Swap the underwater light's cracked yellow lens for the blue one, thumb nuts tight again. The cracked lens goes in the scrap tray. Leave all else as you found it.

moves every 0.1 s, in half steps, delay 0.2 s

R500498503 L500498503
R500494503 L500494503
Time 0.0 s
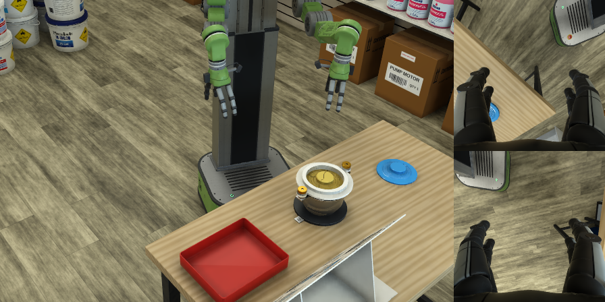C537 R498767670508600498545495411126t518426647i518574647m482574647r482426647e493734743 L600767684492600494514507599126t518574647i518426647m482426647r482574647e593728760

R500482503e500484497 L500482503e501484499
R500468503e500470497 L500468503e500468497
R500454503e500456497 L500454503e500458497
R500450503e500452497 L500450503e500456497
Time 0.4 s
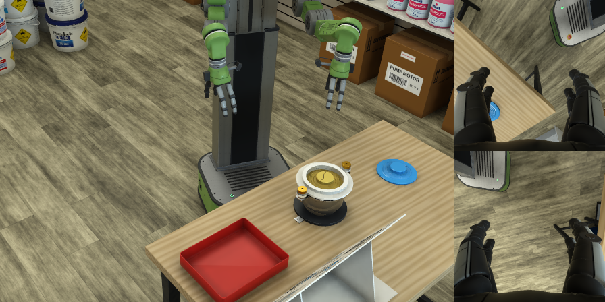C537 R498762670508600498545495411126t518426647i518574647m482574647r482426647e493730743 L600762684492600495514507599126t518574647i518426647m482426647r482574647e593724760

R500450503e500452497 L501450501e500454497
R500454503e500456497 L501454501e500454497
R500458503e500458497 L500458503e501456499
R501458501e500458497 L499458501e500458500
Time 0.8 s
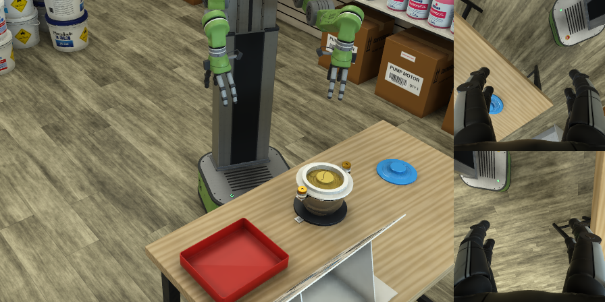C537 R498752670508600498545495411126t518426647i518574647m482574647r482426647e493719743 L601752684492600494514507599126t518574647i518426647m482426647r482574647e593714759

R501456501e500458497 L499456501e500458497
R500460503e500462500 L500460503e501462499
R500474503e500474500 L500474503e500470503
Le500486500
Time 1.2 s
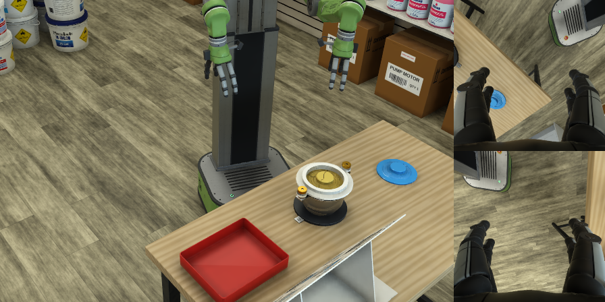C537 R498743670508600498545495411126t518426647i518574647m482574647r482426647e493710743 L600743684492600494514507599126t518574647i518426647m482426647r482574647e593705760

R499498501e500498500 L500498503e500498500
Re499498499
hold
hold
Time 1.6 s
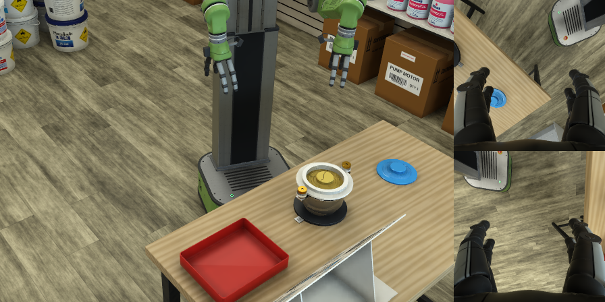C537 R498742670508600498545495411126t518426647i518574647m482574647r482426647e493709743 L600742684492600494514507599126t518574647i518426647m482426647r482574647e593703760

R509500503t500504500i500496500m500496500r500504500 L506500503497518497500t500496500i500504500m500504500r500496500
R521502501499502501500t500509500i500491500m500491500r500509500 L510502504493542496500t500490500i500510500m500510500r500490500
R535504498496502502500t500512500i500489500m500489500r500511500 L517504505490568493500t500488500i500512500m500512500r500488500
R548506496494502503500t500510500i500489500m500489500r500511500 L523506505488588489500t500490500i500511500m500511500r500489500
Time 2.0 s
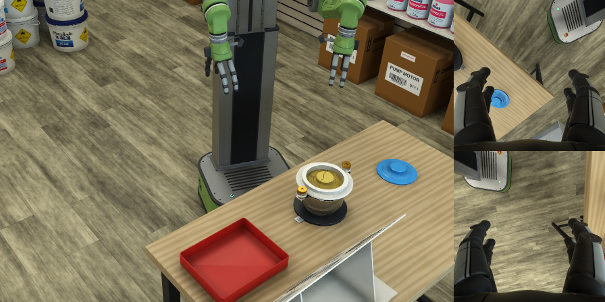C537 R500743670507600498545495411122t518431647i518569647m482569647r482431647e493709743 L601743684493599493529509595122t518569647i518431647m482431647r482569647e593703761

R559510493494504503500t500507500i500489500m500489500r500511500e515516495 L526508505488596486500t500493500i500511500m500511500r500489500
R566512494493504502500t500505500i500489500m500489500r500511500 L527510504490600485500t500495500i500511500m500511500r500489500
R572512497492504500500t500505500i500489500m500489500r500511500 L524510504490602485500t500495500i500511500m500511500r500489500
R574512498491504497500t500506500i500489500m500489500r500511500 L524508504491602483500t500494500i500511500m500511500r500489500
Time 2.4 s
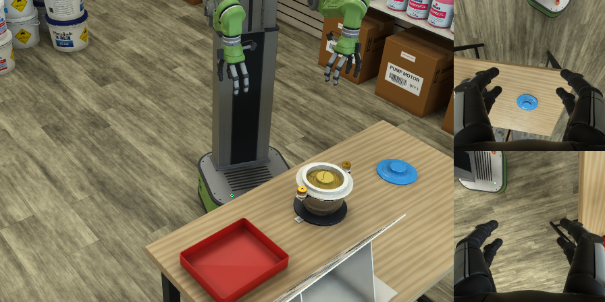C537 R515745668505600493542491410094t518443647i518553647m482553647r482447647e497713742 L608745684496599488590509543094t518557647i518447647m482447647r482553647e594702764

R572512499491504497500t500507500i500489500m500489500r500511500 L524508506491602480500t500493500i500511500m500511500r500489500
R572510502491504495500t500508500i500489500m500489500r500511500 L524508506491602480500t500492500i500511500m500511500r500489500
R572508505491504495500t500509500i500489500m500489500r500511500e518520498 L524508506492602479500t500491500i500512500m500512500r500488500
R572508508491504495500t500509500i500490500m500490500r500510500 L524508506494600478500t500491500i500505500m500505500r500495500
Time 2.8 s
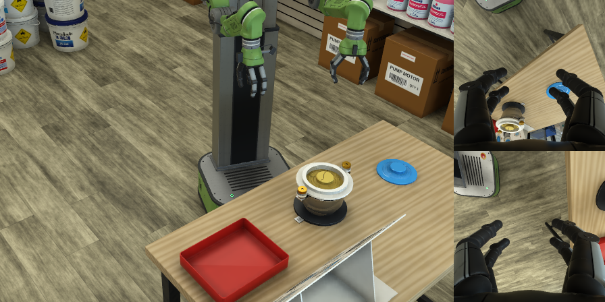C537 R529748667506599487540486409075t518450647i518542647m482542647r482458647e501720741 L613747684498599484597498476075t518549647i518458647m482458647r482542647e594702767

R574506509491504492500t500509500i500495500m500495500r500505500 L523506508495600476500t500491500i500505500m500505500r500495500
R574506512493504490500t500509500i500496500m500496500r500504500 L523506511496602475500t500491500i500504500m500504500r500496500
R571506515493504490500t500503500i500493499m500493499r500507499 L521506509496600472500t500497499i500507499m500507499r500493499
R568506518494504489500t500516496i500474492m500474492r500526492 L521506509496600472500t500483496i500527492m500527492r500473492
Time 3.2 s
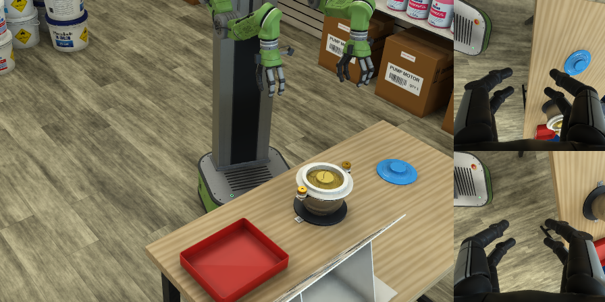C537 R546750669510598481536479409055t518462647i518533647m482533647r482467647e506724741 L618749686502598481551482416056t518538647i518466647m482466647r482534647e594704770

R568504521494504489500t500504500i500501500m500501500r500499500 L521506509499600472500t500496500i500501500m500501500r500499500
R569502524494504489500t500502500i500507501m500507501 L522504512501600470500i500494501m500494501r500506501
R569502526495502487500 L522504512502600469500
R564502528497502486500i500506501m500506501r500494501 L520504511502598469500
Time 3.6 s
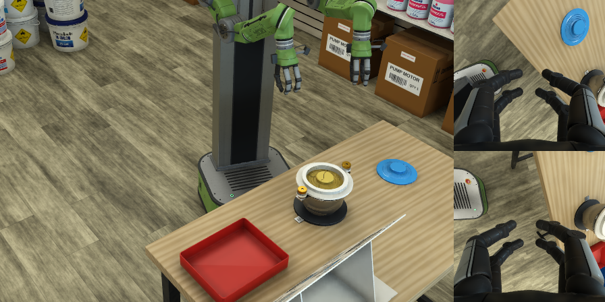C537 R562751673516596477531472409041t518469646i518526646m482526646r482474646e510728742 L623750687507597476474479406040t518530646i518474646m482474646r482526646e594706774

R556500525498504487500 L519504512503596467500
R546500521498502490500 L519504512503590467500
R533500518498500493500 L513500510504572473500
R522500512500502494500 L509500508504550482500
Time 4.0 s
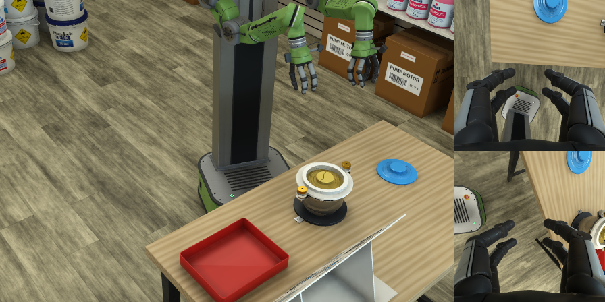C537 R575752678524594475526469409047t518468646i518532647m482532647r482468647e513730743 L628751689511595472414495448047t518532647i518469646m482469646r482531646e593707778

L503500506501526490500
R500498503
hold
hold
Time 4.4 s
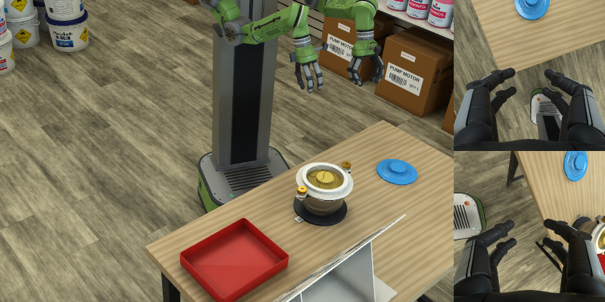C537 R578752680526593474525468409047t518468646i518532647m482532647r482468647e514730743 L630752690512595470405503470047t518532647i518469646m482469646r482531646e593708779

hold
hold
hold
R497498503 L497496503
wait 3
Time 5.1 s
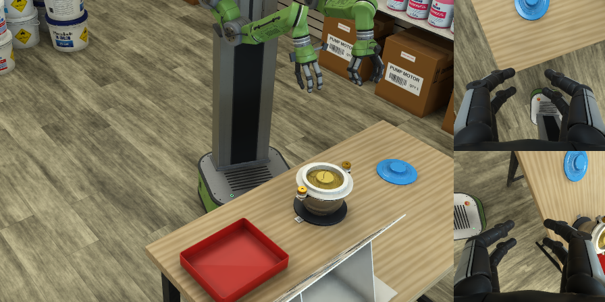C537 R578752680526593474525468409047t518468646i518532647m482532647r482468647e514730744 L629751690513595470405503470047t518532647i518469646m482469646r482531646e593708779

B501499501
B504495502
R497498500 B508489504
B512484507
B517479510
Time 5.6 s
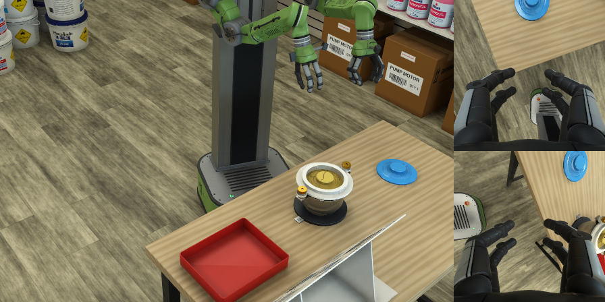C537 R578751678526593474526468409047t518468646i518532647m482532647r482468647e512730741 L629751690512595470405503469047t518532647i518469646m482469646r482531646e591708777

B521473512
B524468514
B528464516
B531460518
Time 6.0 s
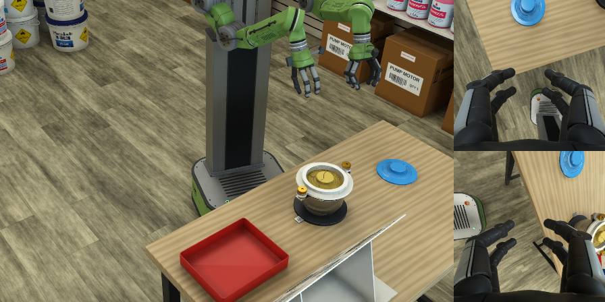C537 R572752666527593476529468410047t518468646i518532647m482532647r482468647e506730728 L623751679514595471406503465047t518532647i518469646m482469646r482531646e584708767

B534457520
B537454521
B539451522
B541448523
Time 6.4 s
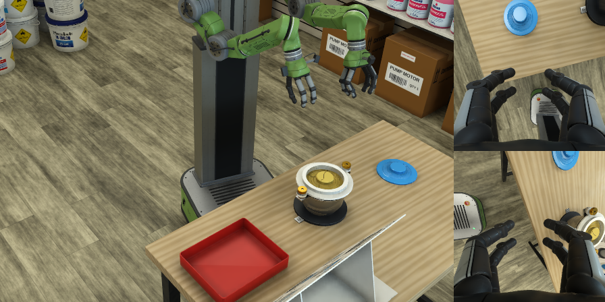C537 R567751648528593477535468412047t518468646i518532647m482532647r482468647e497730707 L617751664516595472409503459047t518532647i518469646m482469646r482531646e572708750

B542446524
B543445525
B544444525
B544444525
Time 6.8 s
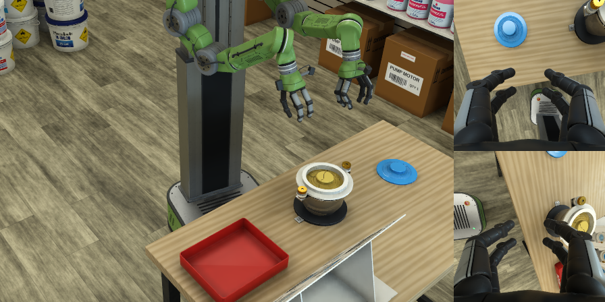C537 R562752628530593479541468414047t518468646i518532647m482532647r482468647e487730679 L610751648517595473412503453047t518532647i518469646m482469646r482531646e559708728

B544445525
B543446525
B542447524
B541449523
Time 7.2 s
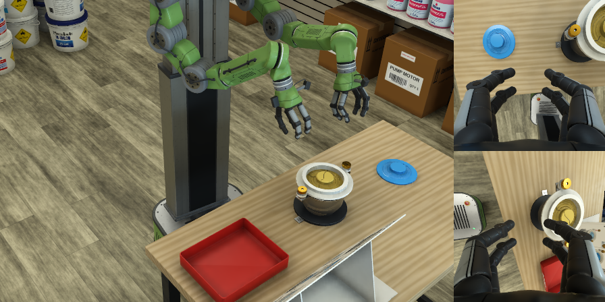C537 R557752604531593482547468418047t518468646i518532647m482532647r482468647e479730650 L604751628520595475415503447047t518532647i518469646m482469646r482531646e547708705

B538452522
B536454521
B533457519
B530461517
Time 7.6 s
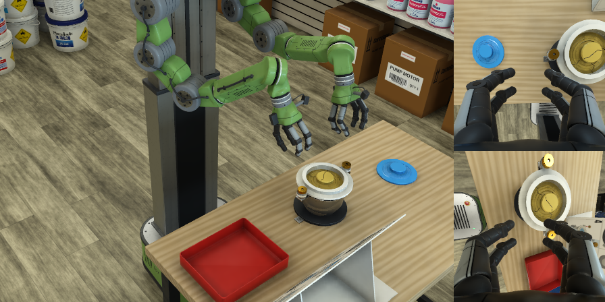C537 R555752583533593484553468421047t518468646i518532647m482532647r482468647e474730624 L601751610521595476419503441047t518532647i518469646m482469646r482531646e538708683

B526466515
B523471513
B519476511
B515480509
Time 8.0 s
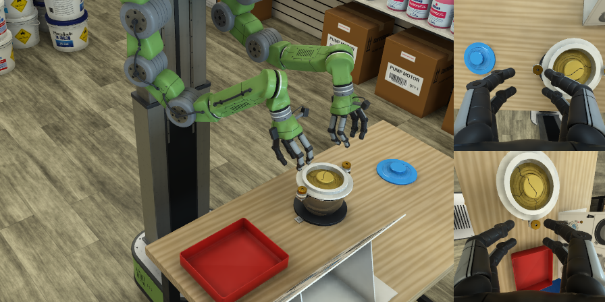C537 R554752568533593486556468424047t518468646i518532647m482532647r482468647e471730605 L598751597523595477422503437047t518532647i518469646m482469646r482531646e532708667

B511485507
B507491504
hold
hold
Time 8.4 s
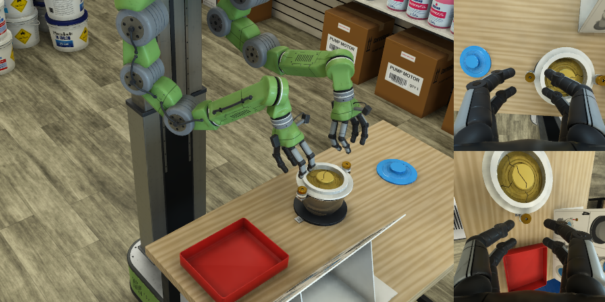C537 R554752562534593486558468425047t518468646i518532647m482532647r482468647e471730597 L598751591523595478424503436047t518532647i518469646m482469646r482531646e530708660

hold
R504506501502500507500t500505500i500494500m500494500r500506500 L500508503504500504500t500494500i500505501m500505501r500495501
R508516497506500514500t500511500i500489500m500489500r500512500 L500518497509500508500t500489500i500510501m500511501r500490501
R513526493510500521500t500504499i500493498m500493498r500508498 L501526493515502514500t500488500i500512500m500512500r500488500e530504468
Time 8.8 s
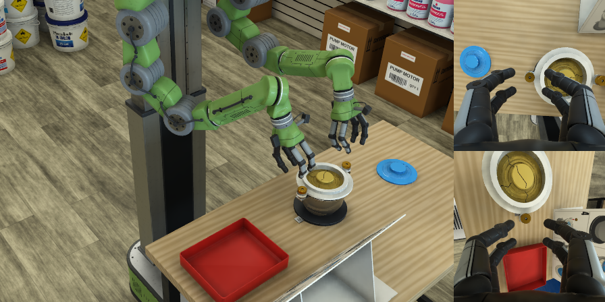C537 R555752562532594486559469425045t518469646i518531647m482531647r482469647e472730596 L598752592522595479424503436046t518531647i518469646m482469646r482531646e531708659

R517534491511500527500t500517495i500474491m500474491r500526491 L501534496519502518500t500495499i500508498m500508498r500492498e539510462
R518536492512500528500t500503500i500497500m500497500r500503500 L500536497520500519500t500482493i500526489m500525489r500474489e540504461
R516532498512500528500t500508498i500490497m500490497r500511497 L500534500519500521500t500497499i500504499m500504499r500496499e537498461
R511524500509502522500t500519492i500476488m500476488r500524488 L499526501515500517500t500488496i500517494m500517494r500483494e532494469
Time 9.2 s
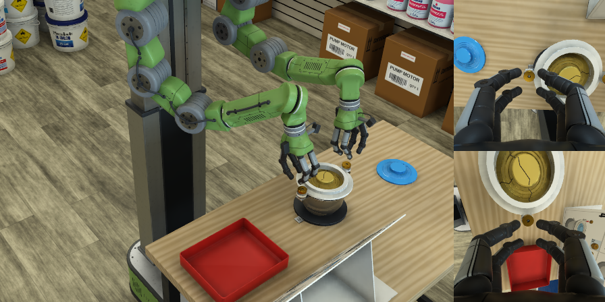C537 R558759561513599495563487423012t518484644i518512642m482512642r482488643e483724592 L598759591509599491423502436016t518517645i518485644m482485644r482515644e538708652

R507514501506500514500t500497502i500506503m500506503r500494503 L497516503510500510500t500507503i500489505m500489505r500511505e521492478
R500506503503500508500 L496506502t500506503
R497502500r500486505 L494500500501502501500m500489504
Ri500507502
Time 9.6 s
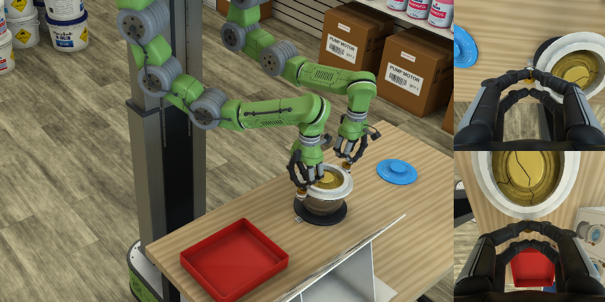C537 R560764561500600500563500422013t518484645i518513645m482514645r482487645e490718589 L598764592500600500423500437013t518515645i518487645m482486645r482514645e543707647

Rm500502500
R497498500
hold
R497500503 L499500501
R497506503 L499506501
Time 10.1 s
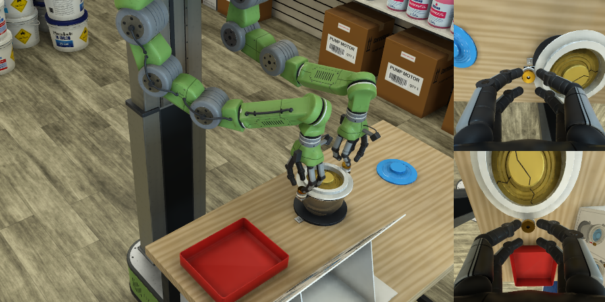C537 R560764560500600500563500422024t518480647i518520647m482520647r482480647e490718589 L598764592500600500422500437021t518518647i518482646m482482646r482518646e543707647

R496514504501500499500 L497514503500498500500
R496516504 L497516503
R496516502 L499516501
R497516500 L497514500
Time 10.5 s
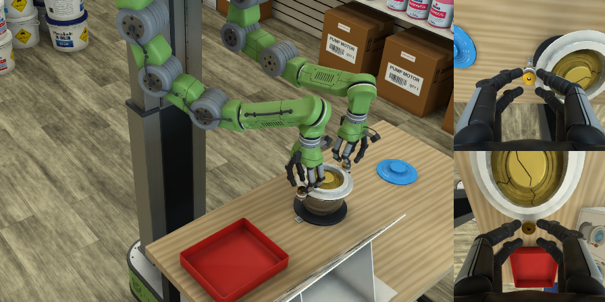C537 R560766561500600500563500422024t518480647i518520647m482520647r482480647e489720589 L598766592500600500423500437021t518518647i518482646m482482646r482518646e543708647

R497514500 L497512500
R497508500 L497506500
hold
hold
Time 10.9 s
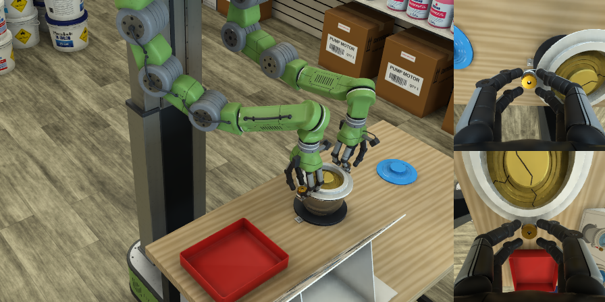C537 R560770561500600500563500422024t518480647i518520647m482520647r482480647e489721589 L598770592500600500423500437021t518518647i518482646m482482646r482518646e544710647

hold
Rt500505500i500495500m500495500r500505500 Lt500495500i500504500m500504500r500496500
L499500501
R499498501500498500500t500505500i500495500m500495500r500505500 Lt500495500i500504500m500504500r500496500
Rt500505500i500494500m500495500r500505500 Lt500495500i500504500m500504500r500496500
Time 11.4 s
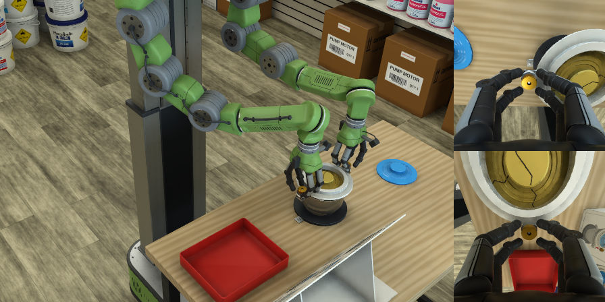C537 R560770561500600500563500422019t518482647i518518647m482518647r482482647e489721589 L598770592500600500423500437017t518516647i518483646m482483646r482517646e543710647

R497498500500498500500t500505500i500494500m500495500r500505500 L496498502500498500500t500495500i500504500m500504500r500496500
R496498502500494500500t500505500i500494500m500495500r500505500 L496498502500494500500t500495500i500504500m500504500r500496500
R496498502500488500500t500505500i500494500m500495500r500505500 L497498500500488500500t500495500i500505500m500504500r500495500
R499498501499478499500t500506500i500494500m500495500r500505500 L497498500500478500500t500495500i500505500m500505500r500495500
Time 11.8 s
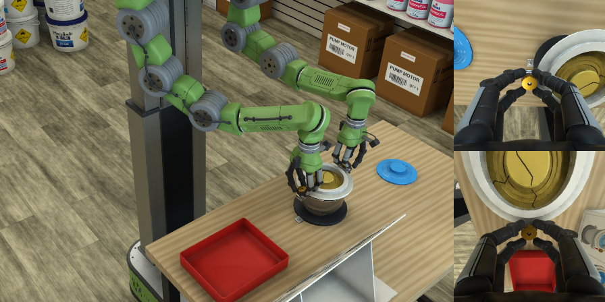C537 R560770561500600500564500424007t518489647i518511647m482512647r482488647e489721589 L598770592500600500423500436006t518509647i518488646m482488646r482512646e543710647

R497500500499458499500t500501500m500495500r500505500 L499498501501460499500i500505500m500499500r500501500
R497500500500438500500t500503499i500496498m500497499r500503499 L499498501501442499500i500505500m500499500r500501500
R497498500501414501500t500506497i500491495m500492496r500508496 L497498500499420499500t500495497i500505497m500506497r500494497
R497498500500394500500t500510495i500485492m500488493r500513493 L497498500499402499500t500491496i500511495m500514495r500487495
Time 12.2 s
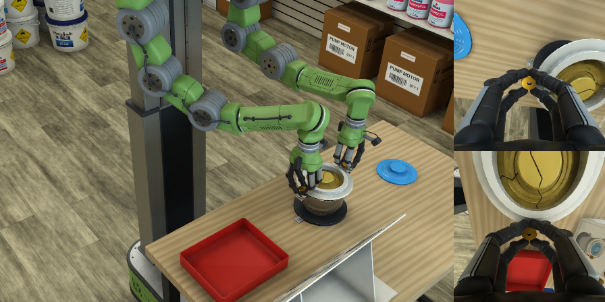C537 R560770561500600500582500442000t519492647i518508648m482507647r482492647e489720590 L598770592500600500441500419000t519506648i518492647m482489647r482510647e544711647

R497498500500386500500t500511494i500483491m500486492r500516492 L499498501500396500500t500487493i500516491m500519491r500482492
R497498500500386500500t499511495i500482491m500485493r500516492 L499496501500394500500m500516493
R497496500500386500500m500486493 L499496501500392500500
R497496500500386500500 L500496500500394500500
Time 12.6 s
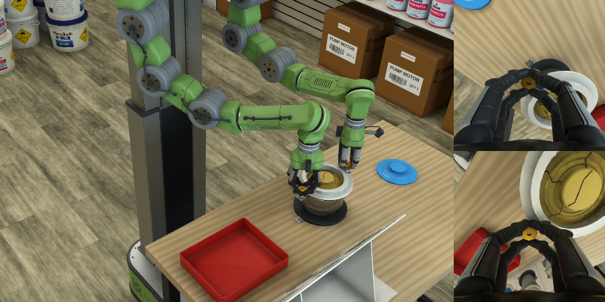C537 R560770561500600500598500518000t519495646i518507647m482505645r482494646e489718590 L598770592500600500510500401000t519504646i518493646m482494645r482506645e543715647

R497496500500384500500 L499496501500394500500
R497496500500384500500 L497496500500394500500
R497498500500386500500 L497496500500392500500
R497498500500386500500 L497496500500392500500
